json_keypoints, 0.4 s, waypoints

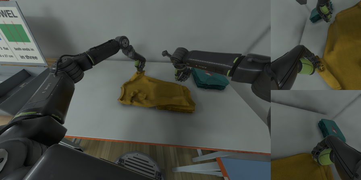R 634 -126 60, 0 -1 -100, 77 -63 1, 0, tips 14 42 123, 22 52 126, 3 52 125, -13 53 122, -28 54 110. L 632 137 80, 0 -1 -100, -60 80 -1, 0, tips 15 -40 125, 21 -52 126, 5 -51 126, -12 -47 121, -28 -49 109. Base. Camera 101 22 459, 65 18 -73, 27 -96 0
{"right": {"points": [633.6, -124.3, 180.3, 626.3, -119.3, 60.2, 641.7, -132.0, 60.4], "thumb": [13.9, 41.9, 123.2], "index": [21.6, 52.3, 125.9], "middle": [3.4, 51.7, 125.2], "ring": [-12.7, 52.6, 122.0], "little": [-27.8, 54.5, 109.7]}, "left": {"points": [631.6, 139.0, 199.6, 626.3, 145.5, 79.5, 638.2, 129.4, 79.7], "thumb": [14.6, -39.6, 124.6], "index": [21.4, -52.3, 126.2], "middle": [4.8, -50.6, 125.8], "ring": [-12.5, -47.0, 121.4], "little": [-27.5, -48.7, 109.3]}, "base": [0.0, 0.0, 0.000]}

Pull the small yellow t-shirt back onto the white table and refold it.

{"right": {"points": [638.2, -114.5, 182.5, 610.2, -100.6, 62.4, 666.3, -129.8, 62.6], "thumb": [14.5, 17.2, 123.7], "index": [21.3, 75.9, 126.0], "middle": [3.4, 75.6, 125.3], "ring": [-12.7, 73.4, 121.7], "little": [-27.9, 75.2, 109.7]}, "left": {"points": [626.1, 136.2, 212.4, 620.0, 142.2, 92.3, 632.9, 126.9, 92.6], "thumb": [19.4, -74.9, 106.2], "index": [19.0, -30.8, 116.0], "middle": [5.0, -40.0, 120.3], "ring": [-12.4, -47.1, 121.1], "little": [-27.5, -48.6, 109.3]}}
